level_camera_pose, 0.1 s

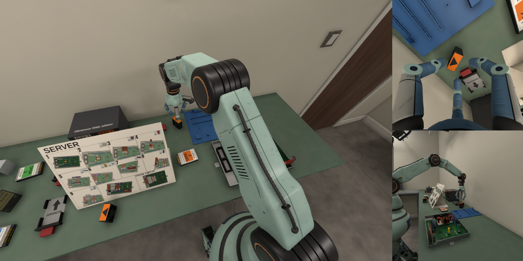R -104 576 560, 1 100 0, -74 1 -67, 51, tips 0 -34 146, 29 17 146, -29 17 146. Base. Camera 695, 0 79 61, 100 0 0
R474644390501600500426501433051t500500500i500500500m500500500 B500500500

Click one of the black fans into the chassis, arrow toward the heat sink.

R471650392500600500429500430052i500500499
